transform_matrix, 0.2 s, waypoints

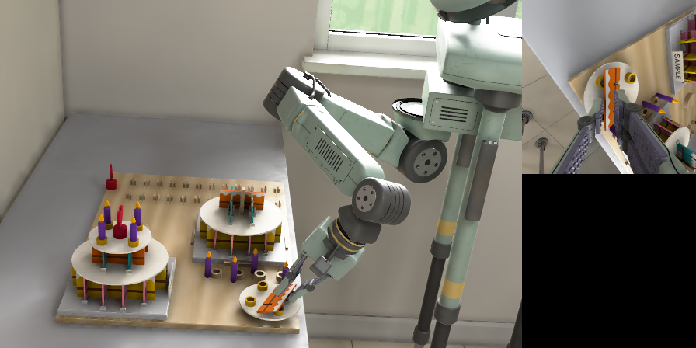R 426 469 868, 52 -12 -85, 82 -20 53, 14. Camera 336 1499 1570, 14 -89 -43, -98 -19 7
matrix: 0.232 0.824 0.518 0.426 0.973 -0.197 -0.121 0.469 0.002 0.532 -0.847 0.868; gripper: 0.014

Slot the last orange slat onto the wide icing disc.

matrix: 0.231 0.824 0.517 0.429 0.973 -0.197 -0.121 0.469 0.002 0.531 -0.847 0.864
